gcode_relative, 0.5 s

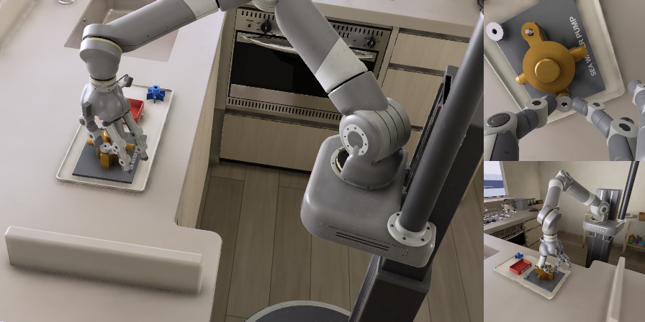R 674 39 88, 0 0 -100, -96 28 0, 19, tips 0 -22 175, 30 95 176, 0 20 178, -30 95 176. Camera 110 1155 1150, 15 -74 -66, -95 -29 11

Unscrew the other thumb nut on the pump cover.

G91 G1 X0.4 Y-0.5 Z6.9 A-0.3 B0.1 C0.7 S26.6
M100 (thumb) 0.0 -14.3 3.4
M100 (middle) 0.0 19.8 5.9
M100 (ring) 0.0 1.5 -0.2
